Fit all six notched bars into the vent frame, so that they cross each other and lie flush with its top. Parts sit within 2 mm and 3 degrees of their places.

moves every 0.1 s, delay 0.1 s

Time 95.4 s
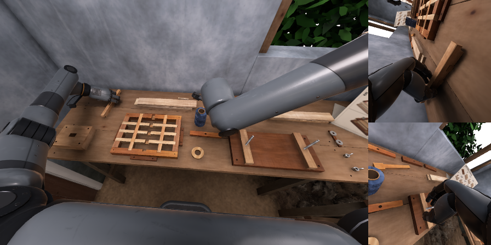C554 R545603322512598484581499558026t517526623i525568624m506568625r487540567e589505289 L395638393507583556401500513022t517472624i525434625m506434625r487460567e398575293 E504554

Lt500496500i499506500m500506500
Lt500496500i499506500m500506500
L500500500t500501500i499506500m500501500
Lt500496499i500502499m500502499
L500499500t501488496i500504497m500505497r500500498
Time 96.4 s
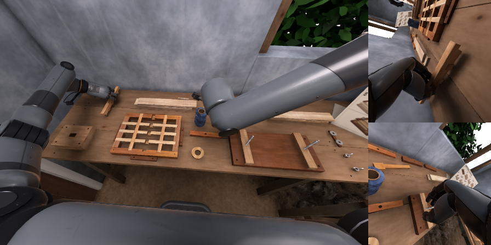C554 R545603322512598484581499558026t517526623i525568624m506568625r487540567e589505289 L396631392507583556401500513011t517468623i525441625m506441624r487460562e395574291 E504554

L543474494500499500500r500500497e482498478
L555482491e484498477
L559490487500499499500r500499497e488500482
L558496482500498499500e490501483
L556498477e491500483
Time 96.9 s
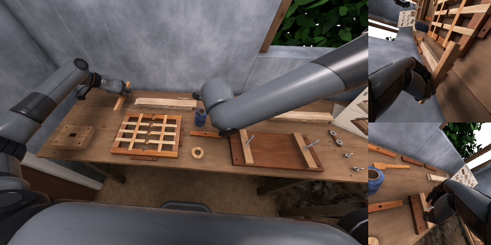C554 R545603322512598484581500558026t517526623i525568625m506568625r487540567e589505289 L421621388506583555401499511011t517468623i525441625m506441624r487459558e386572281 E504554

L552499469501499499500r500499499e489498481
L547499462501499499500
L540500455500499499500
L535500451500499499500
L529502447500499500500
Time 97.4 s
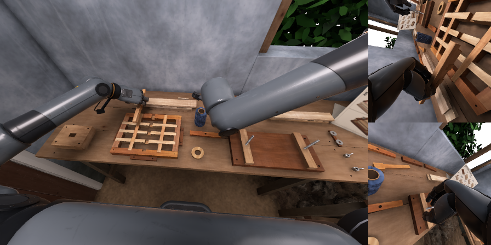C554 R545603322512598484581500558026t517526623i525568624m506568625r487540567e589505289 L448620365504583556400500507011t517468623i525441625m506441624r487458557e378569266 E504554

L524504447500499500500
L519508453500499499500
L514510464
L508512477
L504513488
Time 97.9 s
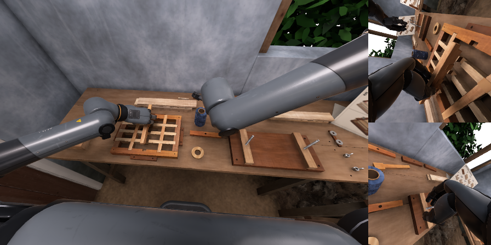C554 R545603322512598484581499558026t517526623i525568624m506568625r487540567e589505289 L457624344503583556400500506011t517468623i525441625m506441624r487458557e374565256 E504554

L502509496
L500505500
L500502500
hold
hold
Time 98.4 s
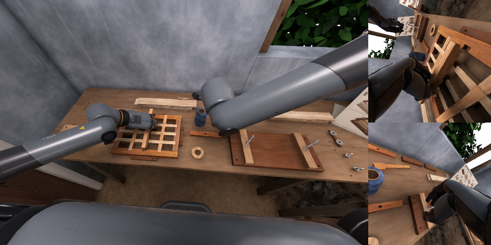C554 R545603322512598484581499558026t517526623i525568624m506568625r487540567e589505289 L457627342503583556400500506011t517468623i525441625m506441624r487458557e375567254 E504554

hold
L500504500498502502500
L500507499497503503500
L500506499500502501500
L500506498504501500500
L500506498
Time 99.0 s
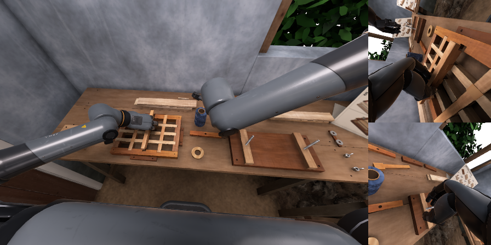C554 R545603322512598484581499558026t517526623i525568624m506568625r487540567e589505289 L457630341503583556400498509011t517468623i525441625m506441624r487458557e375568254 E504554

L501507499
L500506500
L500504499
L501503499
L501502500
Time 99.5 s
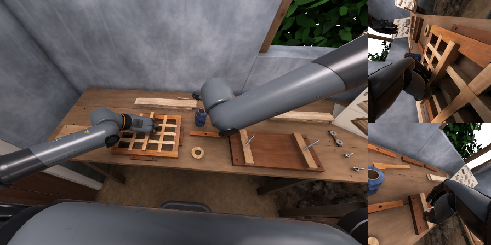C554 R545603322512598484581499558026t517526623i525568625m506568625r487540567e589505289 L458633341503582557400498509011t517468623i525441625m506441624r487458557e375570254 E504554

L500502501
L499502502
L499502501
L499502499
L499502498
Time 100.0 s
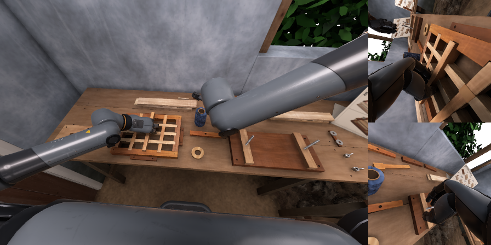C554 R545603322512598484581499558026t517526623i525568624m506568625r487540567e589505289 L457634341503582557400498509011t517468623i525441625m506441624r487458557e376571254 E504554

L500502498
L501502499
L501502500
hold
hold
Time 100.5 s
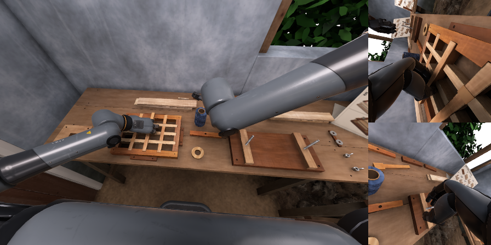C554 R545603322512598484581499558026t517526623i525568624m506568625r487540567e589505289 L458635341503582557400498509011t517468623i525441625m506441624r487458557e376572254 E504554

hold
Lt501491498i500505499m500504499
Lt500499500i500499500m500500501
Lt500501500m500499500
Lt500501500i500498500m500498500
Lt500501500i500498500m500497500
Lt500502500i500497500m500496500
